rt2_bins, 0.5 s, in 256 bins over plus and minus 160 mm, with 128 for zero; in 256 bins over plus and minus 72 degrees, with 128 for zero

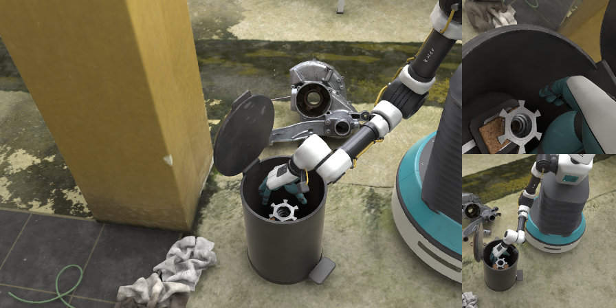R 526 -388 287, -9 11 -99, 57 -81 -14, 96, tips 15 -11 123, 21 104 125, 4 104 125, -13 105 122, -28 99 105. Camera 1152 204 1441, -41 -54 -74, -73 68 -9

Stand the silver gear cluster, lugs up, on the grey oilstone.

0 128 128 112 128 128 128 0 128 128 128 128 128 128 128 128 128 128 128 128 128 128 128
